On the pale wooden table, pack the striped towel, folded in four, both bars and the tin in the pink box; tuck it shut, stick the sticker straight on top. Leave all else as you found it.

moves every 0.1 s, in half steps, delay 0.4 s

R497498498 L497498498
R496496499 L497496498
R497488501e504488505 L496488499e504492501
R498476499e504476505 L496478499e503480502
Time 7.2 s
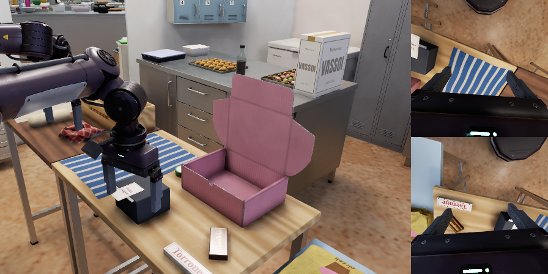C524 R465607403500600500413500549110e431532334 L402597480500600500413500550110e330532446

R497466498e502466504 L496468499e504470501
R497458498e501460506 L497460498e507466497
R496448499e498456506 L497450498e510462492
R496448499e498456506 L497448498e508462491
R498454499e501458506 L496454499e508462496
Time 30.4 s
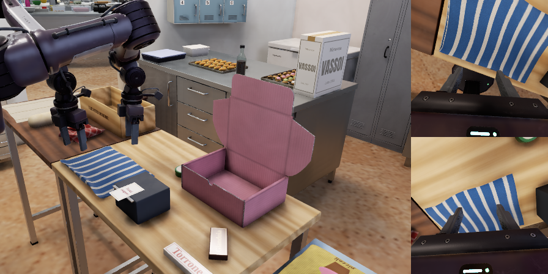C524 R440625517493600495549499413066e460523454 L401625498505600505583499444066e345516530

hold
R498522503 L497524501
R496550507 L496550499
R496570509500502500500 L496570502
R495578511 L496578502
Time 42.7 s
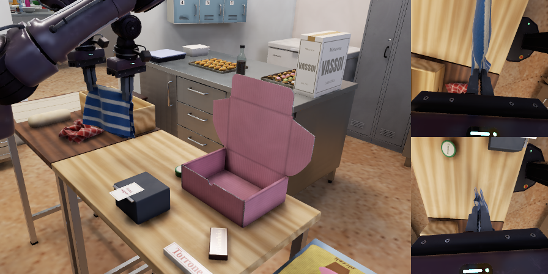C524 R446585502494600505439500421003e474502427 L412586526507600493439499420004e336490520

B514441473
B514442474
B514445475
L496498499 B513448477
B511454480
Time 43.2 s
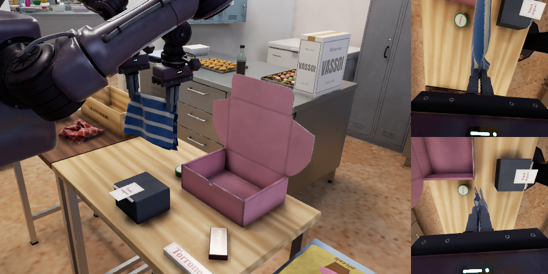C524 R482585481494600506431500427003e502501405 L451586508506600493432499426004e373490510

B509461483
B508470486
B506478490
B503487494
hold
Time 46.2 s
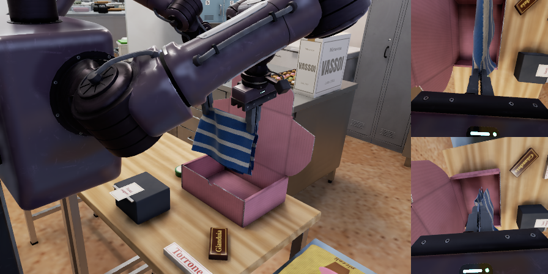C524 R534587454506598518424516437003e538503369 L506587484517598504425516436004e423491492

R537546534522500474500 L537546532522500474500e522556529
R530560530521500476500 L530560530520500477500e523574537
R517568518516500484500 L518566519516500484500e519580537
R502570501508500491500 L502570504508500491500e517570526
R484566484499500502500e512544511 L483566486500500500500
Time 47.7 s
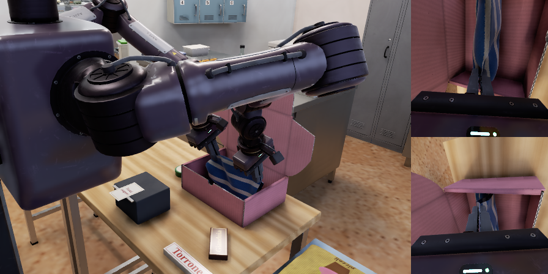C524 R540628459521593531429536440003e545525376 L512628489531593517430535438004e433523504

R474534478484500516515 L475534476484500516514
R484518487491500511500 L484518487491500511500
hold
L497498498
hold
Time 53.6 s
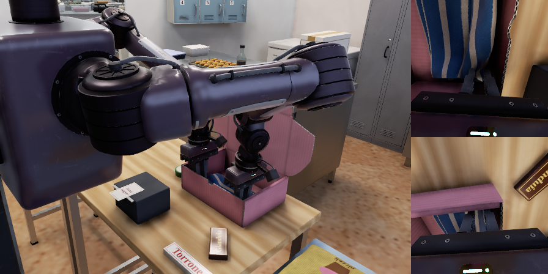C524 R529640448494600506424500435018e544531381 L501640479505600493425499434018e436531504

R442472435488498489515e492470497 L467478543499446497524
R432492426486498488500e494486506 L463496548499440497500
R433500424486498488523e493492514 L465502549499438497513
R434504422484498487500e489486524 L466504547499438497500
R432504421484498487507e479474539 L466504547499440497512
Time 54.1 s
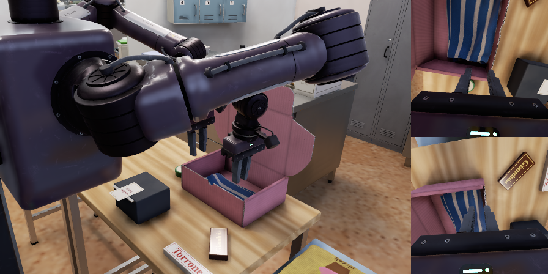C524 R525618443497600504424500435018e544518374 L497617482508600494438500422036e426520507

R432504421486498488500e474474545 L464510546499440497500
R434504422486498488506e470478552 L466516544499444497503
R436510423486498488500e468492563 L476534529501462498500
R442518432488498489500e463500569 L488546514501482498500
R464536457492498494500e472514560 L498532503
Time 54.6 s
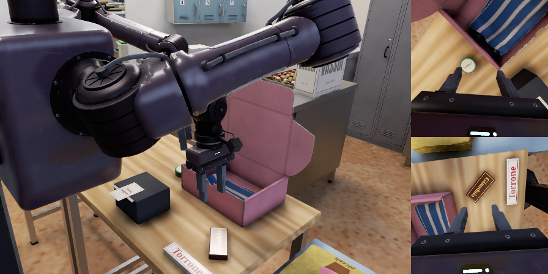C524 R506618422509599491426501433048e541513379 L488618496513599499492500400073e411524512

R486546481 L500508500502498501500
R496532492 L501500496
hold
hold
hold
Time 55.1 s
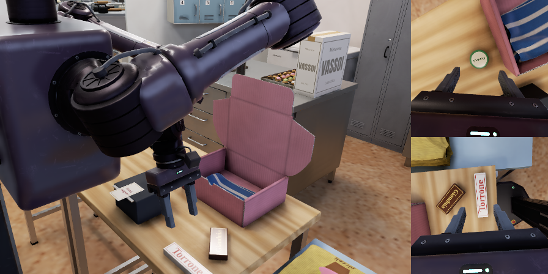C524 R491622405519596481427501431054e532512396 L483626504514599503522499403076e405529514

R504528493
R512558489
R516574484498502499500
R516576484
R513562484e513554499
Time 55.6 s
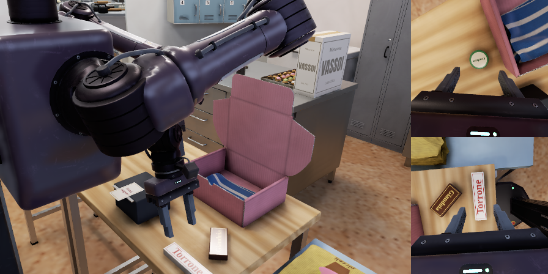C524 R491626404519596480427500432054e531515398 L483626503514599503523500403076e406529514

R506542487502500501500e520546484
R504522491e514528486
Re503508495
L499498497
R498498499500500500476
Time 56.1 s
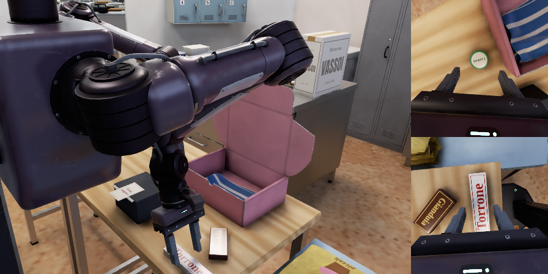C524 R494645401519596479427500432054e533529401 L483626504514599503523500403076e406529514

hold
hold
hold
hold
hold
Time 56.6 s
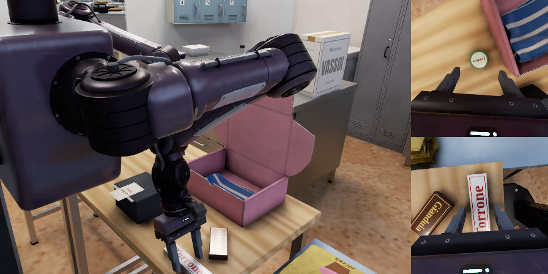C524 R495648400519596480427500432054e535533399 L483626503514599503523500403076e406529514

R499500497500500500493
R499500497500500500504
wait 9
R501502496
hold
hold
R501472496
R501440496
R500414500
R502400501500498500500
R512404515500486500500
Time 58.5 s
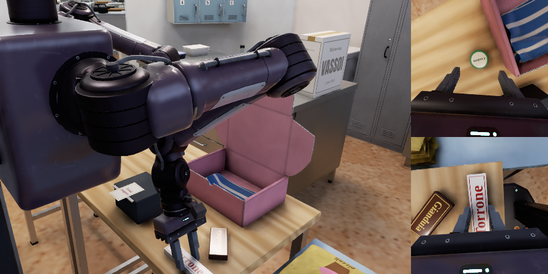C524 R495648400519596480427500432034e535533399 L483626503514599503523500403076e406529514

R523420530500474500500e486420467
R535452548498462499500e484440484
R545482562500452500500e487472494
R551498568500448500500e493484496
R551498568501448498500
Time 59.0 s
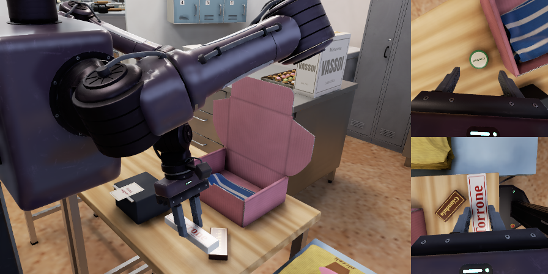C524 R497623402520596481432500427034e537516390 L483626503514599503523500403076e406529514

R548498565501446498500
R546498564502446501500
R546498564502448501500
R548498565501448498500
R547496567501448498500e512514493
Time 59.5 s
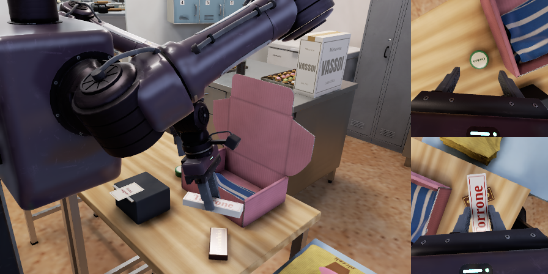C524 R510619420527596492472499404034e533506388 L483626503514599503523500403076e406529514

R547496567502446501500e519524486
R545498566502446501500e519526486
R546500564501448498500e520536492
R543506565501448498500
R541518561500450500500e511534505
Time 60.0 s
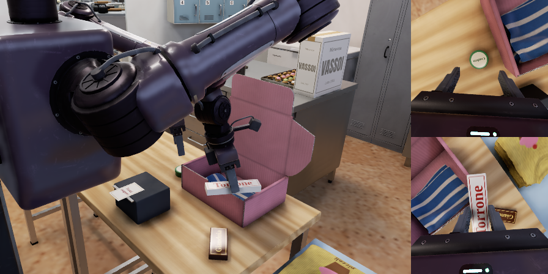C524 R523619439527596506522500402034e535507386 L483626503514599503523500403076e406529514

R527550542502464501500e513554513
R514582522503480499500e514576519
R506590506e512578515
R498582499e506568513
R495564497500500500500e502558511
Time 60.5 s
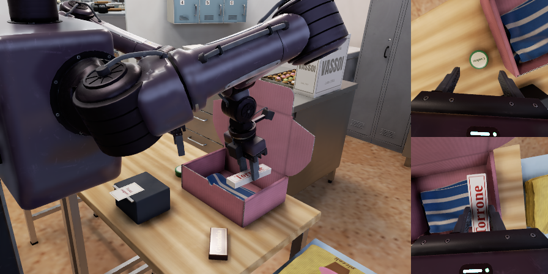C524 R535623458521596517564500423034e539515385 L483626503514599503523500403076e406529514

R496544495500500500511e503550507
R498522496e503532499
R498506496e501514498
R498502496e499506504
Re498504506
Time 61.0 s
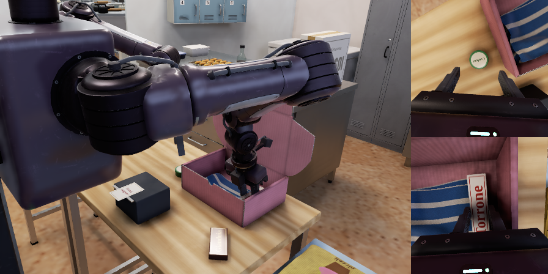C524 R537644459520596519569500427034e542533388 L483626503514599503523500403076e406529514

hold
hold
hold
hold
hold
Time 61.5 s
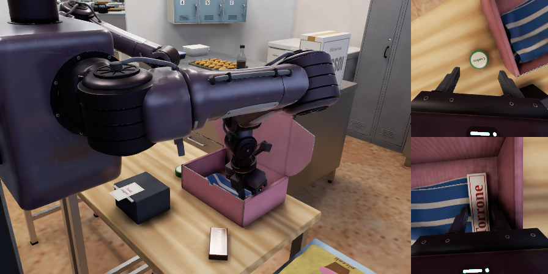C524 R537646459520596519569500427045e542537387 L483626503514599503523500403076e406529514

hold
R499472497
R499444497
R499420497
R498408496
R493402488497494501500e499444480
R486408474496488502505e500446471
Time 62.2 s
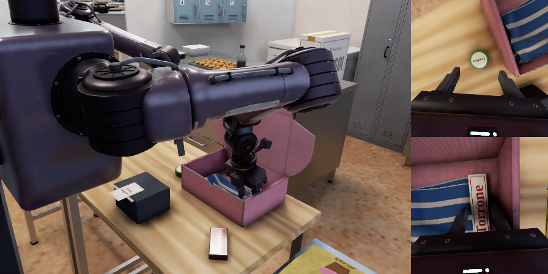C524 R537642459520596519568500427045e542536387 L483626503514599503523500403076e406529514

R470440444489474505500e506460456
R458476415486462507510e508480448
R452496403486456507500e509488443
R450502399483454508505
R450504399483454508500
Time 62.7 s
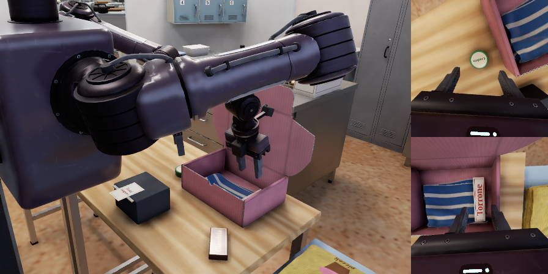C524 R535620457519596519572500430045e543522379 L483626503514599503523500403076e406529514

R451506400483454508504
R452512403483456508500
R455518412486460507500e501502469
R470534441489474505500
R486546474495488504500
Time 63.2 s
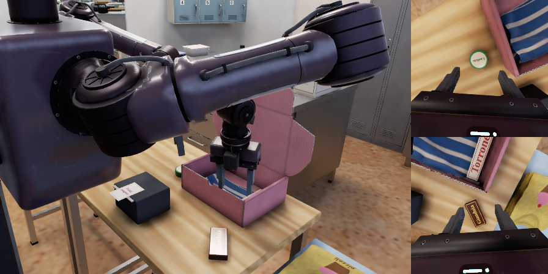C524 R521617429505599509595497469064e545517363 L483626503514599503523500403076e406529514

R496532492
R498510499
R498500499
hold
hold
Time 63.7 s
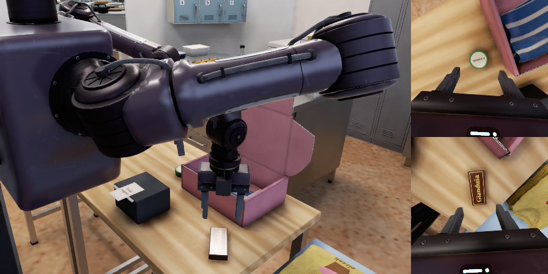C524 R513625413499600500600501494064e546520357 L483626503514599503523500403076e406529513

hold
R500498500
R499498502
hold
hold
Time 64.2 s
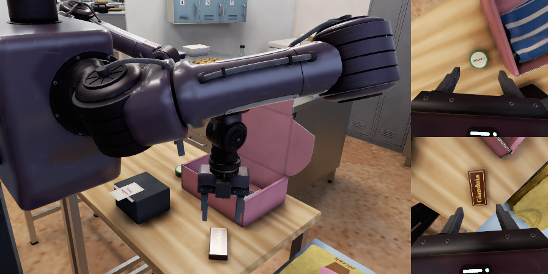C524 R513626413499600500600501494064e547521357 L483626503514599503523500403076e406529514

hold
R497530501501498498500
R496562502e507544529
R496578502e508564527
R498580503
R498568499
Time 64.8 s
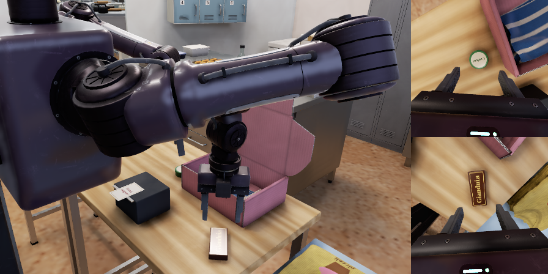C524 R513626413499600500600501494064e547521357 L483626503514599503523500403076e406529514

R498546496501498498500e502538511
R497522498e502526504
R498506499
hold
R499498497500502500476
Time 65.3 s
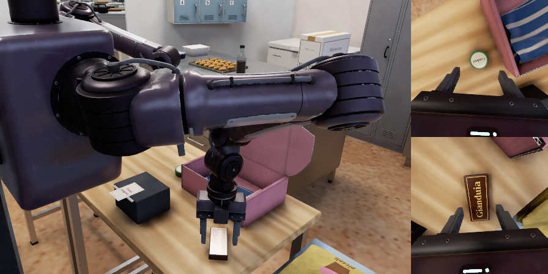C524 R513645414500600500600500495064e548534364 L483626503514599503523500403076e406529514

hold
R498500499500500500500
hold
hold
hold
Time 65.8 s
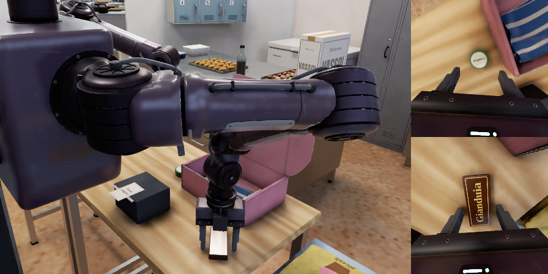C524 R513648414501600500600499495064e548538364 L483626503514599503523500403076e406529514

hold
R498498499500500500493
R498498499500500500504
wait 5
R498470499
R498438499
R498412499
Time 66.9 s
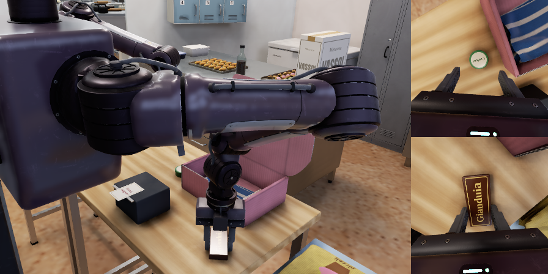C524 R513648414500600500600500495044e548538364 L483626503514599503523500403076e406529514

R499400502
R502404518500508500500
R506420542500518500500e490456522
R512454573497530501500
R516484595497538501500
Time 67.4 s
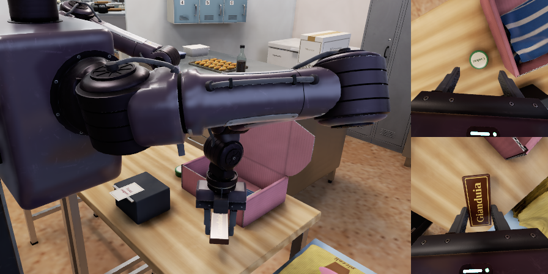C524 R513634414500600501600500495044e548532360 L483626503514599503523500403076e406529514

R517498605500542500500
R516500602503542499500
R515498599503542499500e476506580
R515500599501544498500e464492587
R517504600501542498500e458500588
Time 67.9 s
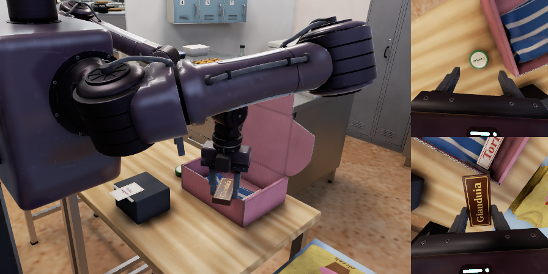C524 R516620432500600499595500470044e546523369 L483626503514599503523500403076e406529513

R516514595503538499500e459518579
R513550564503528499500
R507582529501514498500
R503588507
R502582497
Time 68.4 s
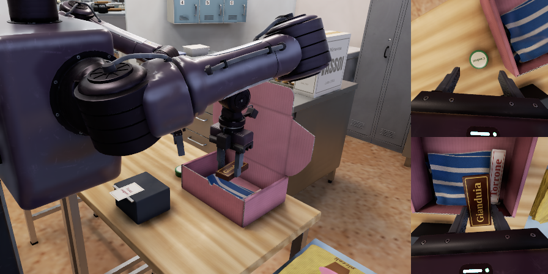C524 R520621461500600499576500435044e538524392 L483626503514599503523500403076e406529514

R501564496503500499500
R499544494503500499511
R501522496
R499506497500500500500
R499498497
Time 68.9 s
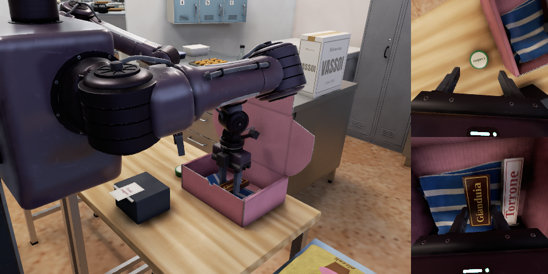C524 R522642468500600499569499427044e532536403 L483626503514599503523500403076e406529514

hold
hold
hold
hold
hold
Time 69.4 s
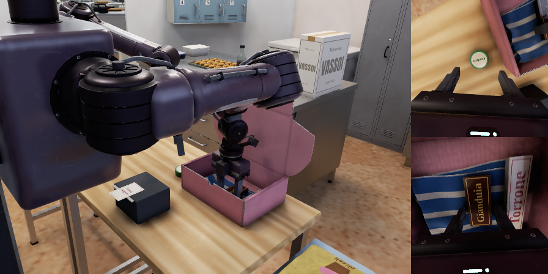C524 R522646468500600500569500427055e532540404 L483626503514599503523500403076e406529514

R502498494
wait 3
R498474496
R498448496
R499428497
R501416496
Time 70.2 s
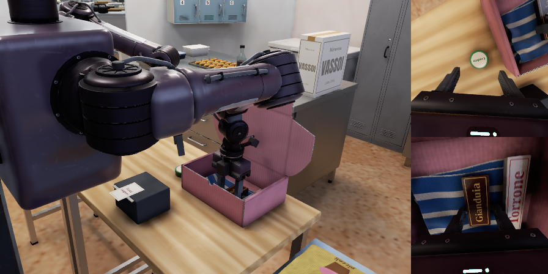C524 R522646468500600500569500427055e532540403 L483626503514599503523500403076e406529514

R502406494
R506406487500500500496
R523418470e509444468
R540434447499500502491e516446451
R553450432e523462436
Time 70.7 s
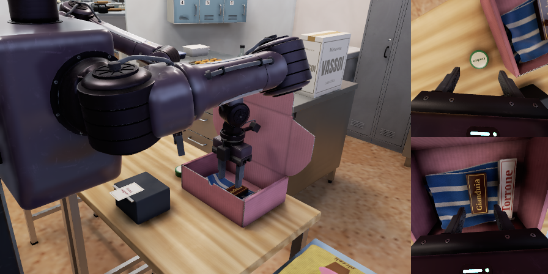C524 R522632468500600500569500427055e534532400 L483626503514599503523500403076e406529514

R557462425500500500495
R557466425
R557468425500500500496e514476432 L499504497
R557468425e508474433 L503530499
R556466427499500502495 L504558501
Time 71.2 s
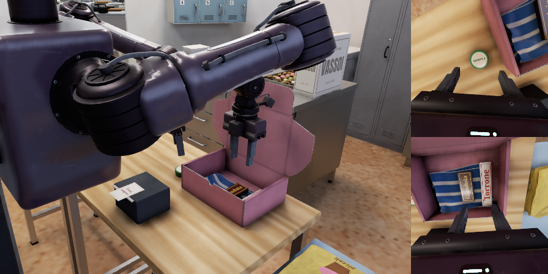C524 R530611458500600500569500427046e539518387 L483626503514599503523500403076e406529514

R555468428 L507574500
R554468430 L510578499
R544472441 L507564500e529530496
R533480455 L504544501e521518497
R517488475 L502522501
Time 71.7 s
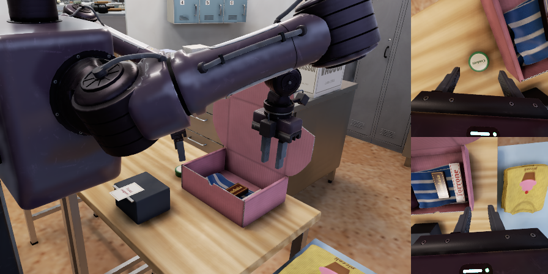C524 R546602438500600501569501427032e543512365 L484633503513599503523500403076e408532514

R503494492498500499497
hold
L497498498500500500475
L498498499
hold
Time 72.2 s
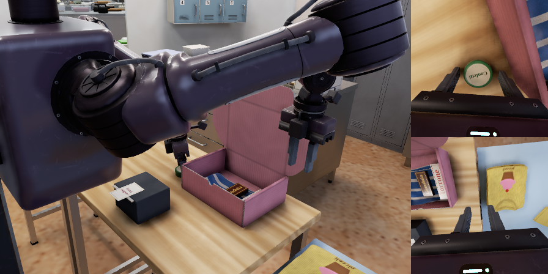C524 R558596424499600501569501427032e543511352 L486648504513599503523500403076e414539513

hold
hold
hold
L497498498500500500494
hold
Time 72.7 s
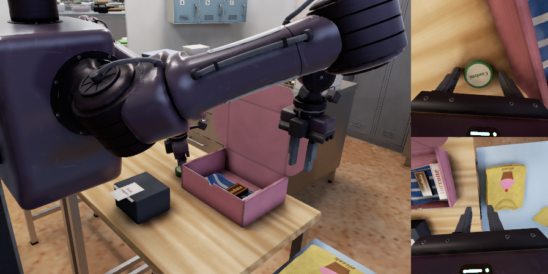C524 R557596424500600500569500427029e543511353 L486648504513599503523500403076e414539513

hold
hold
hold
hold
R496498499
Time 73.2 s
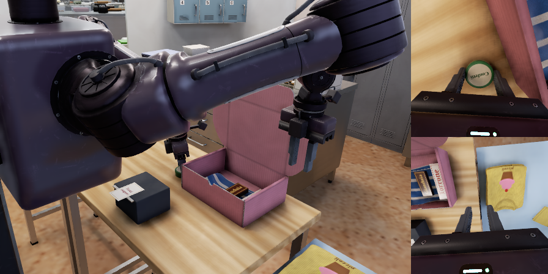C524 R557596424500600500569500427029e543511353 L486648504513599503523500403055e414539513

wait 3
L498468499
R498500499 L498434499
L498408499
L501400496500498500500
L517404485500488500500
L539422471500476500500e537464488
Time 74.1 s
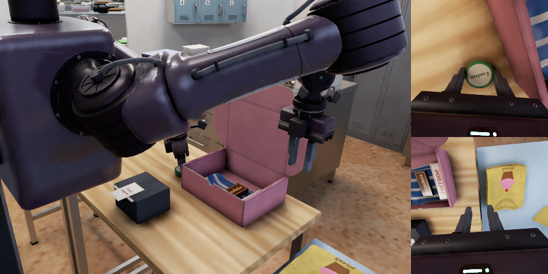C524 R557596424500600500569500427029e543511353 L486646504513599503523500403055e414538513

L563456453500464500500e577482479
L580486441500456500500e599498470
L587502435500452500500
L582512439500454500500
L555546457500468500500
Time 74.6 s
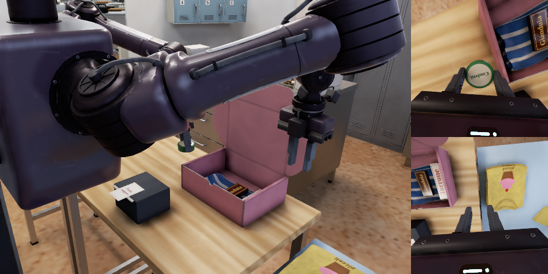C524 R557596424500600500569500427029e543511353 L490621501514599505532500405055e413527512

L527580477499482497500
L507592493
L499584502
L496566502
L497546501500500500511
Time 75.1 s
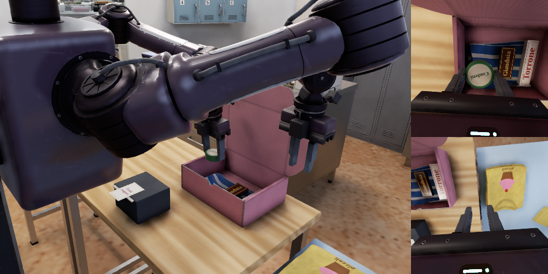C524 R558596424500600500569500427029e543511353 L511625486510599509566501425055e438531502

L497522498
L497506498501500498500
hold
hold
hold
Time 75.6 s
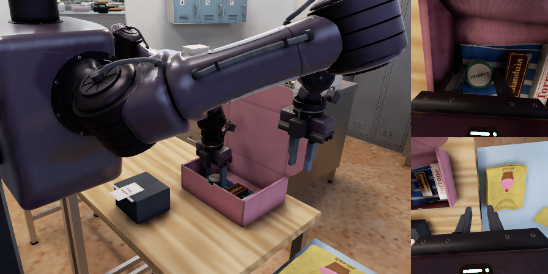C524 R557596424500600500569500427029e543511353 L513645485510599509569500427055e443543500

L497498501
hold
hold
R496490507501480498500 L497474501
R497482515501458498503 L496446499
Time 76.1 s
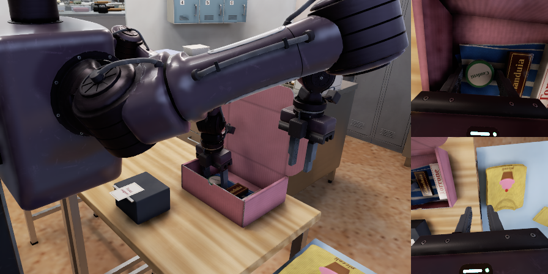C524 R557596424500600500569500427029e543511353 L513646485511599510569500427066e443543500

R497478519500446500500 L493424496
R496478521500442500504e491478532 L491414496e491450506
R497476522500442500500e489476531 L488404497500502500500
R497476522500442500500e490480529 L482402498501508503495e483440503
R498478521501442498500e490482529 L475408512499524504500e474428502
R498478521501442498500 L467418528499542504489e462424503
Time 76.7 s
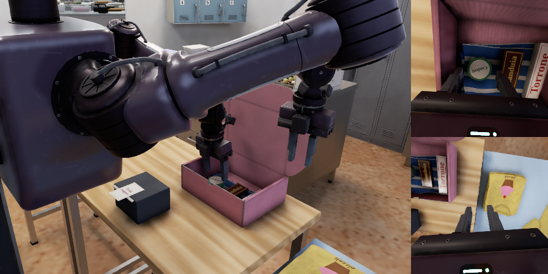C524 R557594427500600500585500448029e543509355 L512636484511599510569499427066e441538501

R499478526500442500500 L462432539501552506500e454442508
R505478532500442500503 L461442544500556507484e457460507
R518480548500442500500 L462448547500558507500e458466506
R533482563500444500500 L462448547498558506494
R542484574501450498500 L462448547498558506500
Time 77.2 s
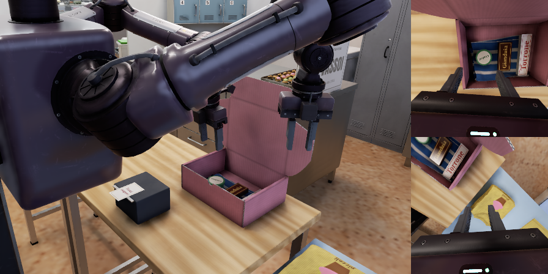C524 R558588433500600500600500502033e539503361 L507611487511599508554501416066e433519503

R547486574501458498500 L462448547501558506495
R542490564500466500500 L467448545501558506500
R530490549501474498500 L479452546500558507500
R517492526501484498500 L508460549500556507500
L540466548501554506500
